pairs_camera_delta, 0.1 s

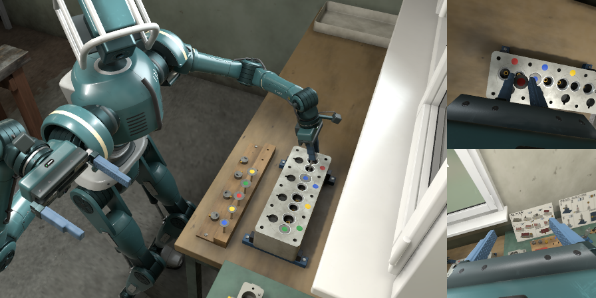R -203 93 679, 85 52 -10, -47 64 -61, 110. L 298 13 1343, 26 77 58, -44 63 -64, 30. Base. Camera 1142, 2 -70 -71

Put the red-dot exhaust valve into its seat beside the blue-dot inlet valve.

R: position x=+0 y=+0 z=+0 | L: position x=+0 y=+8 z=+8 grip=-6 | base forward=+0 left=+0 turn_left=+0.0
